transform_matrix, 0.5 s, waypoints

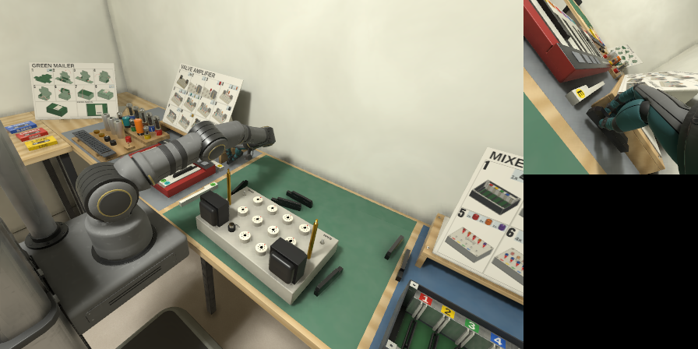R 595 159 41, 6 33 -94, -16 93 32, 6, tips 13 31 106, 18 49 105, 3 49 107. Base. Camera -87 -539 610, 65 51 -56, 64 -77 5
matrix: -0.986 -0.160 0.055 0.595 -0.133 0.933 0.333 0.159 -0.105 0.321 -0.941 0.041; gripper: 0.006; thumb: 0.013 0.031 0.106; index: 0.018 0.049 0.105; middle: 0.003 0.049 0.107
base: 0.000 0.000 0.000

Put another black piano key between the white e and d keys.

matrix: -0.991 -0.096 0.090 0.466 -0.074 0.972 0.225 0.161 -0.109 0.217 -0.970 0.089; gripper: 0.000; thumb: 0.014 0.054 0.097; index: 0.018 0.038 0.101; middle: 0.003 0.041 0.103
